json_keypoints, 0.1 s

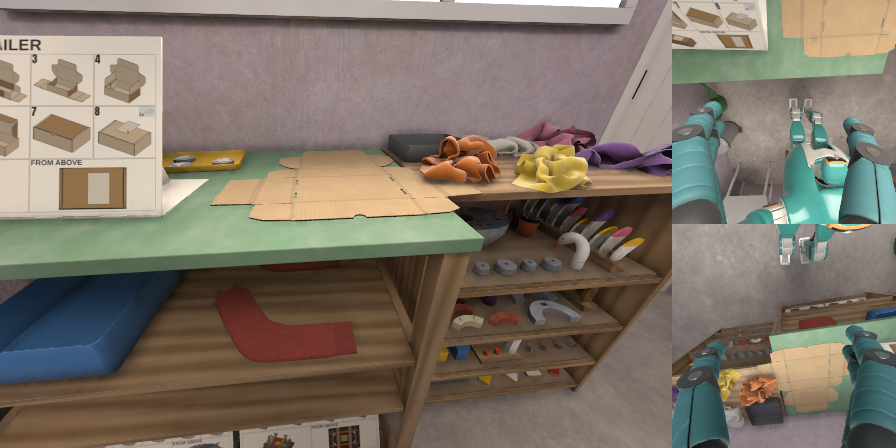R 346 -134 1236, 0 0 -100, 0 100 0, 126, tips 0 -75 146, 12 74 147, -12 74 147. L 475 220 1276, 0 0 -100, 0 -100 0, 126, tips 0 75 145, 12 -74 147, -12 -74 147. Base. Head 0 29. Camera 197 1 1039, 88 0 -48, 0 -100 0
{"right": {"points": [345.8, -133.9, 1355.7, 345.8, -207.1, 1235.7, 346.2, -61.0, 1235.6], "thumb": [0.0, -74.9, 145.6], "index": [11.5, 73.6, 146.7], "middle": [-11.5, 73.6, 146.7]}, "left": {"points": [474.5, 220.9, 1396.0, 474.7, 147.4, 1276.2, 474.6, 293.5, 1275.7], "thumb": [0.0, 75.1, 145.4], "index": [11.5, -74.1, 146.5], "middle": [-11.5, -74.1, 146.5]}, "base": [0.0, 0.0, 0.000], "head": [0.000, 0.498]}

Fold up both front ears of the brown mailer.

{"right": {"points": [346.7, -134.9, 1355.5, 346.6, -207.8, 1235.5, 347.0, -61.7, 1235.5]}, "left": {"points": [475.5, 219.9, 1396.0, 475.6, 146.6, 1276.1, 475.4, 292.7, 1275.8]}, "base": [22.8, -30.7, 0.043]}
